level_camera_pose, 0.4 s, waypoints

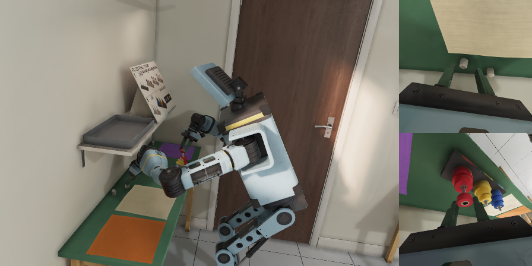R -41 679 1637, -37 87 -33, 67 0 -74, 35. L -296 752 1331, -44 88 19, -39 1 -92, 47. Base. Camera 804, 3 33 95, 100 -9 0
R490670659463587467567500426035 L426688583456588519461501408047 B500500500

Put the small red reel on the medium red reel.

R490672659463587467567500426030
